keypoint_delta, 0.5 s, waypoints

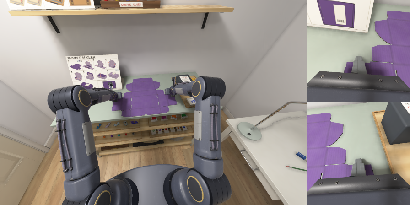R 139 614 685, -9 74 67, 99 0 13, 0. L -307 614 628, -9 74 67, 99 0 13, 0. Base. Camera 1470, 0 74 68, 100 0 0

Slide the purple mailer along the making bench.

R511500410496501498505501499 L512500409500500500500500500 B499500500
